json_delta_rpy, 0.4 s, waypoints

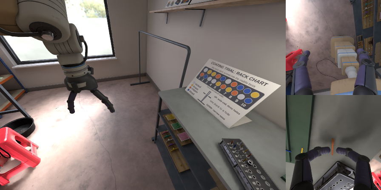R 117 -516 842, 0 0 -100, -49 87 0, 14, tips 0 -16 130, 0 15 130. L 399 177 1058, 0 0 -100, 0 -100 0, 126, tips 0 75 146, 0 -74 147. Base. Head -2 36. Camera 111 -5 1334, 81 -2 -59, -3 -100 0

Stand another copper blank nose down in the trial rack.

{"right": {"position": {"x": -9.7, "y": -6.3, "z": -1.9}, "rotation": {"roll": 0.1, "pitch": 0.1, "yaw": 0.0}, "grip": 0.10, "thumb": {"thumb_x": 0.0, "thumb_y": 0.1, "thumb_z": 0.0}, "index": {"index_x": 0.0, "index_y": -0.3, "index_z": -0.1}}, "left": {"position": {"x": -0.2, "y": -0.2, "z": 0.1}, "rotation": {"roll": 0.0, "pitch": -0.1, "yaw": 0.0}}}
